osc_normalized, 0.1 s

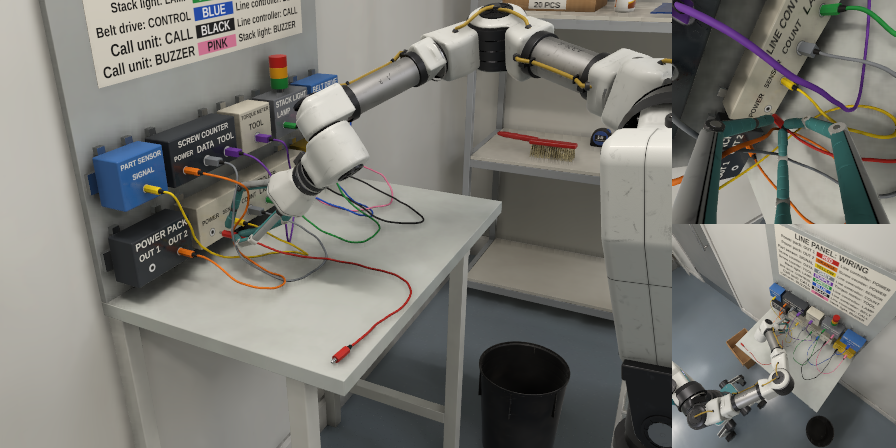R 757 -39 65, 76 7 -64, -64 -6 -77, 14, tips 0 -24 199, 8 2 197, -7 2 196. Base. Camera -56 759 584, 54 -73 -41, -81 -58 -4

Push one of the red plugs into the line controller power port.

[0.023, 0.004, -0.005, -0.002, 0.016, -0.013, 1.00, 0.000, 0.000, 0.000, 0.000, 0.000, 0.000, 0.000, 0.000, 0.000, 0.000, 0.000, 0.000]
